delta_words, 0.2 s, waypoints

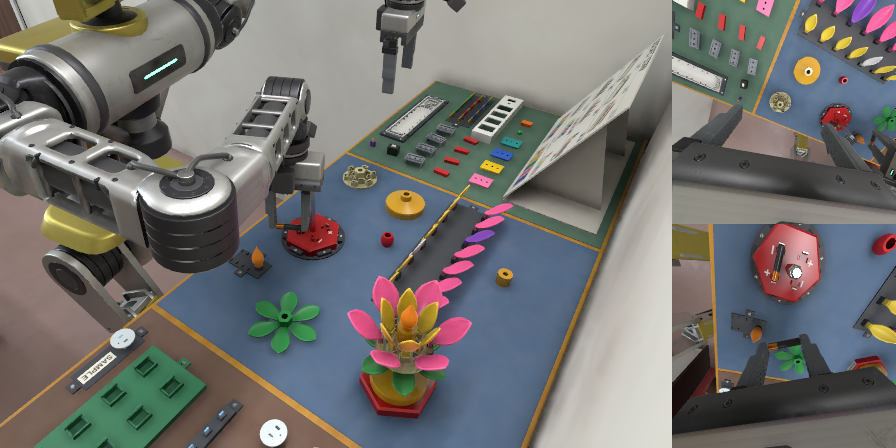R -74 523 600, -2 99 -14, 99 1 -10, 44. L 119 373 850, 0 100 0, -39 0 -92, 110. Base. Camera 633, 1 66 75, 100 -1 0

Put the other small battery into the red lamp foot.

R right 63 up 12 near 2 tipnear 6 cw 50 tipleft 3 close 4 L down 1 away 1 B500500500
